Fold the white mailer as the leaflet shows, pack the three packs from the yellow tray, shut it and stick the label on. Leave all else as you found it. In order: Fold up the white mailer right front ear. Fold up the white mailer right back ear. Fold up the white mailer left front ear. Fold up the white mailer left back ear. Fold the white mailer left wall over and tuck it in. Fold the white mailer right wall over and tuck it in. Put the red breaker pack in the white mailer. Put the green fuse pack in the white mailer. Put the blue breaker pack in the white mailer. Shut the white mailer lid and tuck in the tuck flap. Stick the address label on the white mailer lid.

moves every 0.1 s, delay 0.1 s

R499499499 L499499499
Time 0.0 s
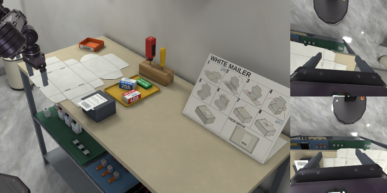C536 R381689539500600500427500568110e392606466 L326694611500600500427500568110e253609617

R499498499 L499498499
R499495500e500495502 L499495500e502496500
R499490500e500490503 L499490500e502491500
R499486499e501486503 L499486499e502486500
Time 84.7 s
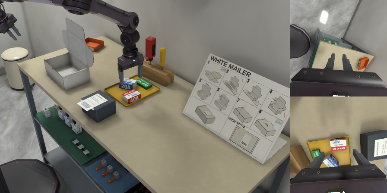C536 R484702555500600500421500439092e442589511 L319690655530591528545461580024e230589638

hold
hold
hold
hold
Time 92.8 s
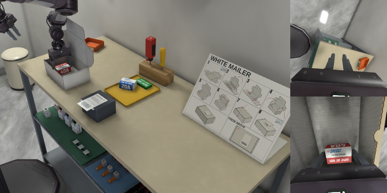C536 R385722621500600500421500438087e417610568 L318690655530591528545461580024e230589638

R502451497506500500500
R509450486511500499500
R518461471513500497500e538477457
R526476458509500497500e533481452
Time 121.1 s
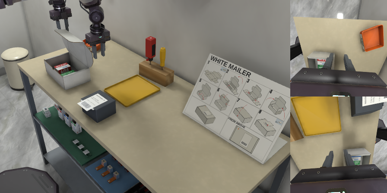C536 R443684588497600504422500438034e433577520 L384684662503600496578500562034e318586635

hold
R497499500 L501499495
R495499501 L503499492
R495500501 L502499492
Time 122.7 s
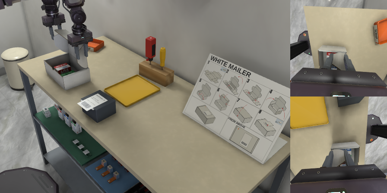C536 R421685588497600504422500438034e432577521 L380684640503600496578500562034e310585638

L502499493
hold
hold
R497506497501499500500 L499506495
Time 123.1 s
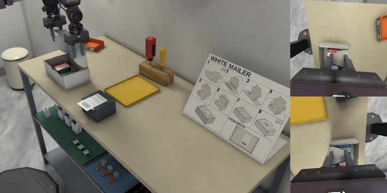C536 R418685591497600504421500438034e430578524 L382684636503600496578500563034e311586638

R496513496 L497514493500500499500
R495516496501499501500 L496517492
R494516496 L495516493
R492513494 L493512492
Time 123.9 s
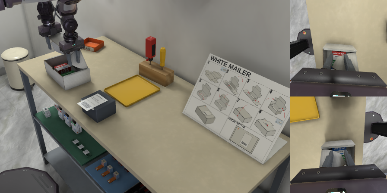C536 R409695584497600506422502438034e432584521 L373695628505600496578499563034e305590639

R471522475e498514501 L471521475
R475524478e496514504 L475523479
R481523483499499501522 L480522483
R497513495 L489514490
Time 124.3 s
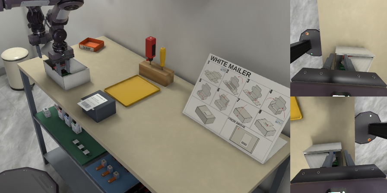C536 R398704575497600505422501437034e431589521 L362704619504600496578499563034e299595639

R514502507 L496504496
R524498516499500500500
R525500518 L499499500
R516505511 L498492503
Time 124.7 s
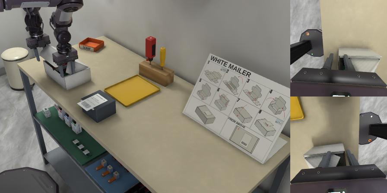C536 R406705581497600504422500437056e430590523 L361705618504600496578499563034e298596639

R505509502 L497482506500500500522
R500508498 L500464509503500498500
L505449509507500496500
L513448503508500494500e496476503
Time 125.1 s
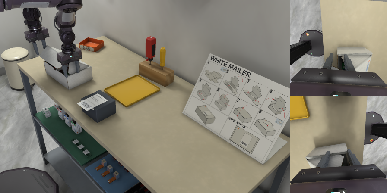C536 R408707582497600505422501437056e430591524 L362690622507600501578494562044e293589641

L521457493507500494500
L530476478506500496500
L535494466505500497500
L533503465504499498500
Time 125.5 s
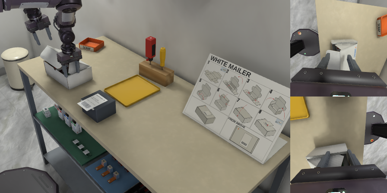C536 R408707582497600505422501437056e430591523 L371679616514599509577483561056e298584641

L526503472503499498500
L514501484
L503500494
hold
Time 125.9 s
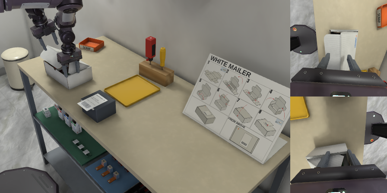C536 R408707582497600505422501437056e430591524 L381680606516598513576479562056e313587637

hold
hold
hold
L500500500
L501499501
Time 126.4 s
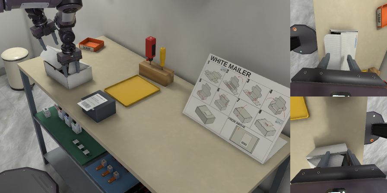C536 R408707582497600505422501437056e430591523 L380680606516598513576479561056e313587637

hold
hold
L499500499
hold
L500504500501499499497e503501498
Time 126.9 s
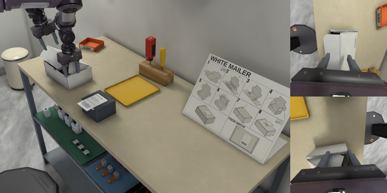C536 R408707582497600505422501437056e430591523 L381680606516598513576479561056e313587637

L502512501502496498500e505503498
L503517501502494497500
L503515500502494497500
L501512500503496498500
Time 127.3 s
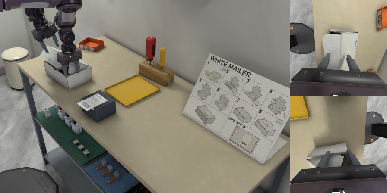C536 R408707582497600505422501437056e430591524 L382685607519597516571475566053e314590636

L501511501503499498500
L502510502503500497500
L505509504503500496500
L506509506502500497500
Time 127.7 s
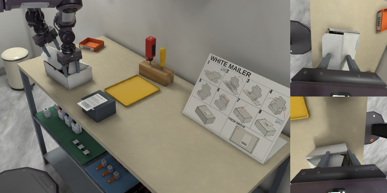C536 R408707582497600505422501437056e430591524 L382690607521596520569471566053e315592636

L507509507500500500500
L506510505500500500500
L503510502502500498500
L499511499506500494500
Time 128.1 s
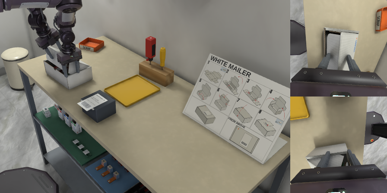C536 R408707582497600505422501437056e430591524 L385694610523595522568468566053e316594635

L497512497509500491500
L496512496509500491500
L496510496508500491500
L496507497506500494500
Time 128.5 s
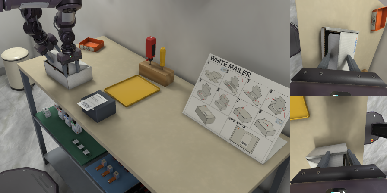C536 R408707582497600505422501437056e430591524 L384698609533589532564454562054e314598634

hold
hold
L499500499500500500500
hold
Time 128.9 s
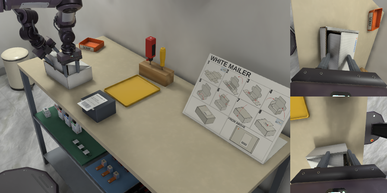C536 R408707582497600505422501437056e430591524 L384700609538585537561447559054e314599634

hold
L497503496492500509500e505498499
R500503495499500501474 L494506493484500517500e506497499
R508492490 L494507493481500519500e508499497
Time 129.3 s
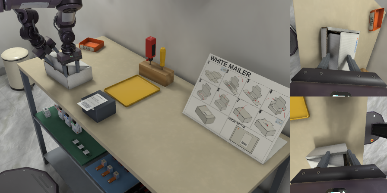C536 R408707582497600505422501437056e430591523 L383701608531590530565457563054e315599634

R518480482 L495509495482500518500
R521473475e515476476 L497508496484500517500
R520474469 L497508496486500515500
R521476469 L498509497491500509500
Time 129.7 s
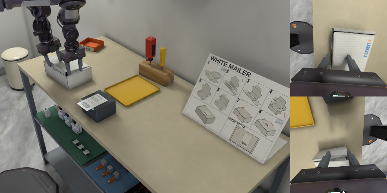C536 R414700576497600504422500437045e435585516 L381704606508599508572489569053e319599632

R522477471e512489465 L498510498
R523477473e510493463 L499506499
R522478471501499499500 L499500499
R515488463509495493500 L499488499
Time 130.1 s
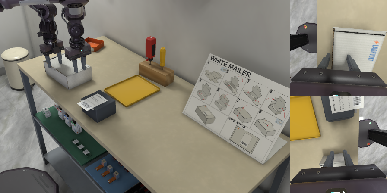C536 R424689563497600505422500437030e440578499 L381707606500600500572500570053e321601631

R505500453517491488500 L501474499500500500460
R499502452519490487500 L513472502500500500460
R498501457518491487500e480508418 L524478506500500500460
R498502461516492488500e469509422 L530482509500500500462
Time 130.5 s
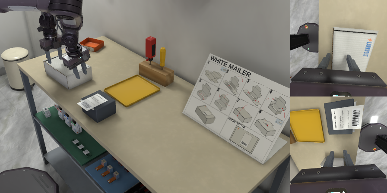C536 R429687545509596525432525431030e439578467 L384699606500600500572500569048e322597631

R498502465515492490500e455514422 L529484510
R498501467515492490500e447512430 L527485510
R498500462517491488500e448501445 L525485509
R499499456519490486500 L524485508
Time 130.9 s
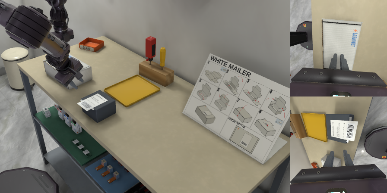C536 R428688529520585548446551433030e420583433 L397692610500600500572500569010e331594627

R500499449520489484500 L520488506
R500499449521489483500e505486503 L510494503e511499492
R499498451521490484500e532496522 L502498501e504499497
R497498454521488485500e540514530
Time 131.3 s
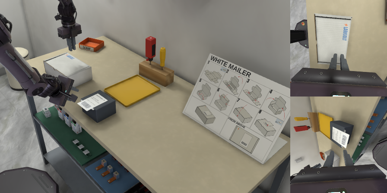C536 R428688508527564572468576444030e405578421 L405687612500600500572500569010e337591622

R494497464516490488500e532525527
R495497485508495494500
hold
hold
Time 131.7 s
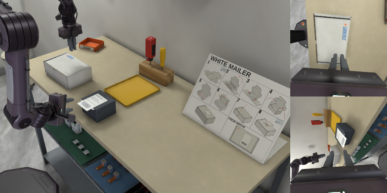C536 R427687493526542587488591459030e417584430 L406687612500600500572500569010e337591622

hold
hold
hold
R499500501 L499500500
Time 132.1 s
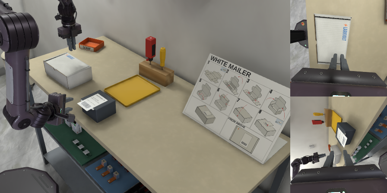C536 R427687494526542587488591459030e417584430 L405687612500600500572500569010e337591622

R498500502
hold
L497499500
hold
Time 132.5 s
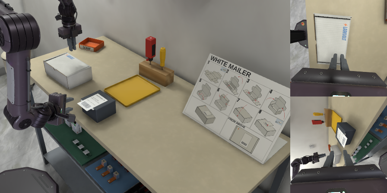C536 R427687494526542587488591460030e418584431 L406687612500600500572500569010e337591622

R499500500501500500490
R501509505505500499500e513527518
R504520513510499497500e518553532
R503525519513499496500e506563530
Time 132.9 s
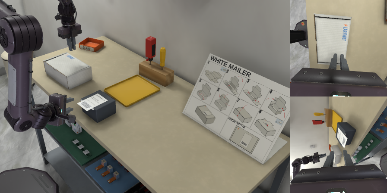C536 R427690496526537589489593464023e422596438 L405687612500600500572500569010e337591622

R502521519513500496500e489553514
R500518514511501497500e478543501
R500517511509501497500e473538497
R502517515509500497500e471538501
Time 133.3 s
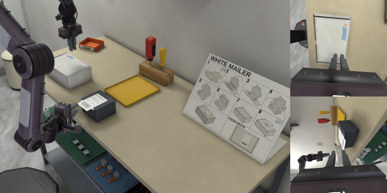C536 R429699503527521594494598480020e417612441 L406688612500600500572500569010e337591623

R506518525510500497500e469542510
R509515531509501498500e474537514
R509507528e488519509
R506501519501500499500e498505504
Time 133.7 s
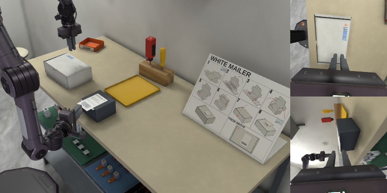C536 R432707512528506596498600495020e405629444 L405687612500600500572500569010e337591622

R501499508500500499500
hold
hold
R499499500500500500480
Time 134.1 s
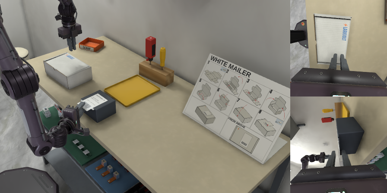C536 R433707517528505596498600496020e404631445 L405687612500600500572500569010e337591622

hold
hold
hold
hold
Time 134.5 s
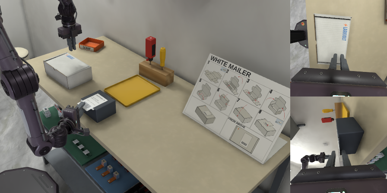C536 R434707517528505596498600496016e404631445 L406687612500600500572500569010e337591622

hold
hold
hold
hold
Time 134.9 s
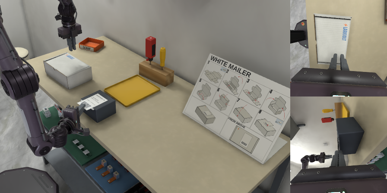C536 R434707517528505596498600496000e404631445 L405687612500600500572500569010e337591622

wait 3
R498498499
hold
hold
R494490495499500500500
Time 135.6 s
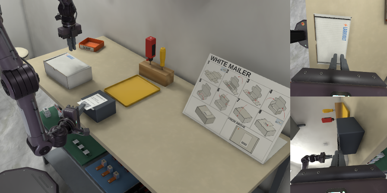C536 R434707517528505596498600496000e404630445 L406687612500600500572500569010e337591622

R491480491e508475481
R491471487498500500500e510466475
R493465485497500500500e512458475
R496462480495500501500e514451477
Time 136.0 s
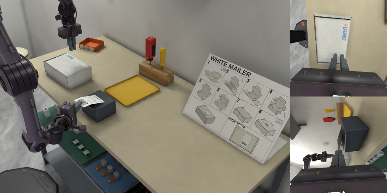C536 R431700514528507596497600494000e407621438 L405687612500600500572500569010e337591622

R498464479495500502500
R498477487497500501500
R498492496
hold
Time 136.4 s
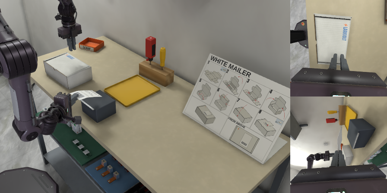C536 R430686506528514595496599487000e413602431 L405687612500600500572500569010e337591622

R499499500
R497499503
R489500521
R481501540501499500500
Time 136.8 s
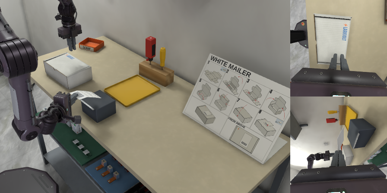C536 R430686506528514595496599487000e413602431 L405687612500600500572500569010e337591622

R477501548 L499500501
R477501549501500499500
R477501548 L498500500
R477501547 L498500500
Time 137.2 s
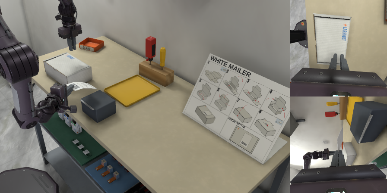C536 R422687526528512595496599489000e412609433 L406687613500600500572500569010e337591622

R477501547
R477501548501499500500
R477501548e495528521
R477501548e495528524 L499500500
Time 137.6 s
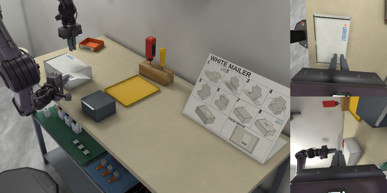C536 R411687550527511596497599490000e408623441 L406688613500600500572500569010e337591622

R477501548500500499500
R477501547501500499500
R477501547 L498499500
R477501547 L499499501
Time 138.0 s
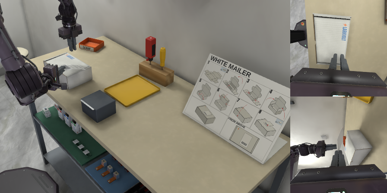C536 R401688572527509596498600491000e403636453 L406688613500600500572500569010e338591622

R477502548500499500500
R478505546501499500500 L499502500
R483516538 L498511500
R488527528 L498521500
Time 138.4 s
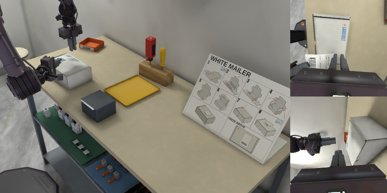C536 R394690590527508596498600492000e398644464 L406688613500600500572500569010e338592622

R494530515 L498527499
R498525505 L499529499
R500515500 L499526499
L500521498
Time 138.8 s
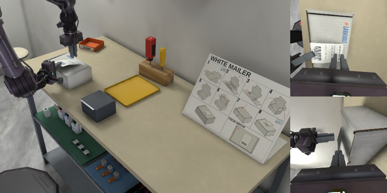C536 R391702599527508596498600492000e390650475 L406700613500600500572500569010e339598619

L499515499
L498510500
L498505500
hold
